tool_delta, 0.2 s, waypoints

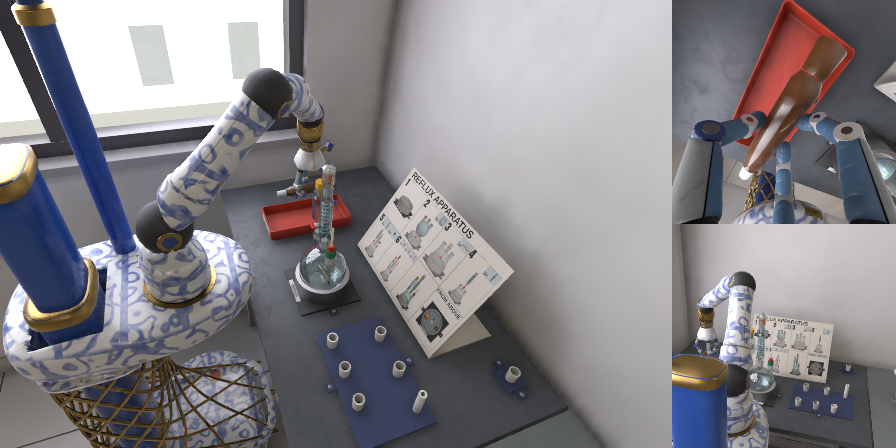R -35 746 1018, 0 100 0, 36 0 -93, 36, tips 0 -31 146, 21 12 145, -21 12 145. Camera 881, 4 65 75, 100 -7 0

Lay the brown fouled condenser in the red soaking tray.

R500501545501501500485t500511496i499493499m500494499
